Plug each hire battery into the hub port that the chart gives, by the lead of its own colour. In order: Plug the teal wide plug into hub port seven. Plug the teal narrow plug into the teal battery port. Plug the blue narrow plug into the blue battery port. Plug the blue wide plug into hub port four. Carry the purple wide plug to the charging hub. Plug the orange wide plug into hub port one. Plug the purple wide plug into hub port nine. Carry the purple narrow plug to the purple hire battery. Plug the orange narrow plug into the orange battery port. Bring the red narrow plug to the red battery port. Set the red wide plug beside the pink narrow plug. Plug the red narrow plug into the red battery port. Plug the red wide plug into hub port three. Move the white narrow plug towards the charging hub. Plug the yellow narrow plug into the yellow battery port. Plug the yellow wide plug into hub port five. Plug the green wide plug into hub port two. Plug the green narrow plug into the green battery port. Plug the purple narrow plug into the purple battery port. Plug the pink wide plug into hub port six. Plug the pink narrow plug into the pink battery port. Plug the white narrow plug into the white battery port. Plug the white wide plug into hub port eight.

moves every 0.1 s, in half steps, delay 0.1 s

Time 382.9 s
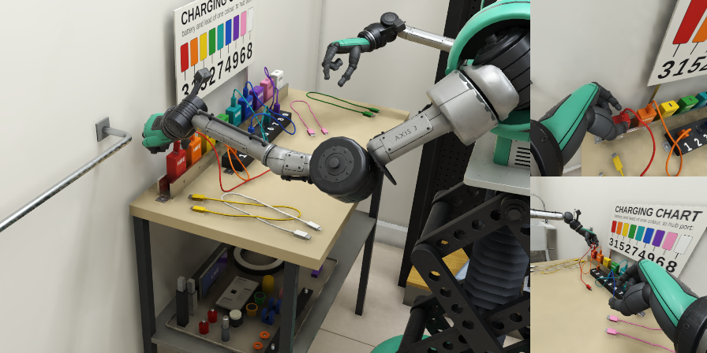C530 R552649632470578445410458490014t515526625i515567625m507544574r491540566l478539559e661629624 L458660555522578558592504460014t515474624i515433625m507457574r490460566l478461559e538626468

L501504502
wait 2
L500498500
Lt500497500i500502500
Lt500495500i500505500
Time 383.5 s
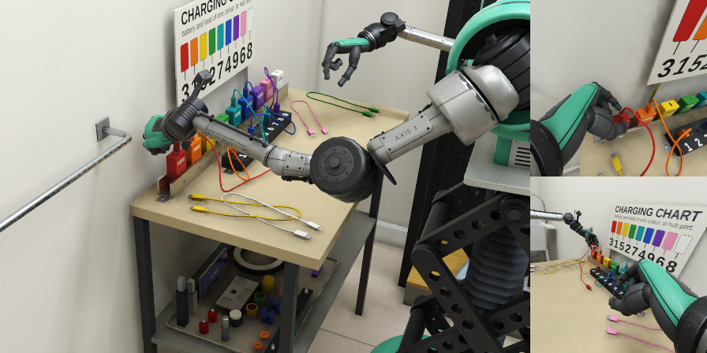C530 R552649632470578445410458490014t515526625i515567625m507544574r491540566l478539559e661629624 L458660555522578558592504460014t515474624i515433625m507457574r490460566l478461559e539626469

hold
Lt500496500i500505500
Lt500496500i500505500
Li500505500
